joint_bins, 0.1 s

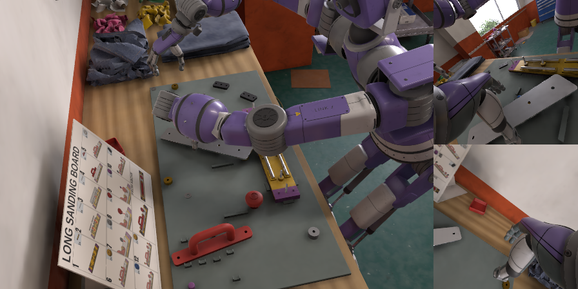R joints 125 71 -95 100 72 -59 34, 571 -351 162, 0 -1 -100, 100 0 0, 66, tips 15 6 124, 21 87 125, 4 88 125, -13 88 122. L joints 108 -3 -86 44 119 -83 -82, 502 -115 65, -9 0 -100, 59 80 -5, 96, tips 15 12 123, 21 -105 124, 4 -107 125, -12 -107 122. Torso joints 397. Base. Camera 587 812 915, -9 -71 -70, -98 19 -7

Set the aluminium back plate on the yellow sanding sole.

128 128 128 128 128 128 128 175 128 128 128 128 128 128 128 128 128 128 128 128 126 128 128 128 127 129 128 220 128 123 128 128 133 128 128 132 128 128 133 128 128 128 128 128
